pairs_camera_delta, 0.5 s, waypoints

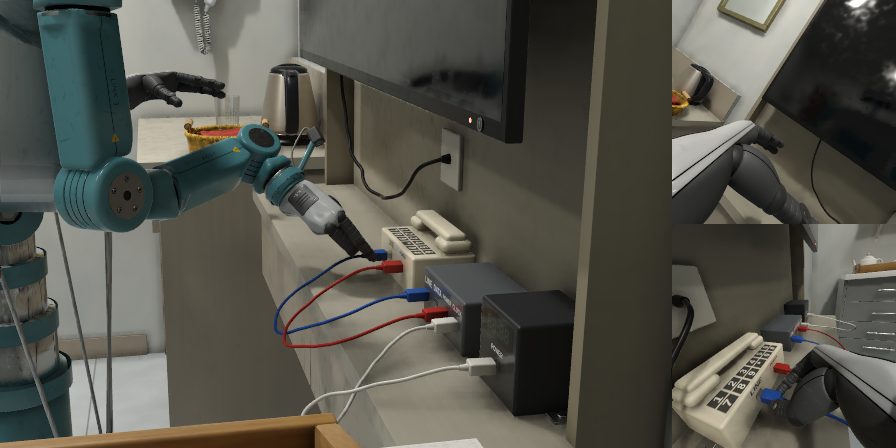R 45 39 1305, 68 64 35, 23 28 -93, 2, tips 15 35 124, 16 61 125, 7 44 63. L -243 -227 1588, 85 30 -42, -51 32 -80, 96, tips 15 12 123, 21 -106 124, 4 -106 125. Base. Camera 405, 0 -97 -25

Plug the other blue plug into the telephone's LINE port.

R: position x=+12 y=-1 z=+5 rotation rx=+1.4 ry=+1.8 rz=+1.1 grip=-2 thumb thumb_x=+5 thumb_y=+32 thumb_z=-16 index index_x=+6 index_y=-33 index_z=-17 middle middle_x=+0 middle_y=+1 middle_z=+0 | L: position x=+0 y=+0 z=+0 | base forward=+0 left=+0 turn_left=+0.0
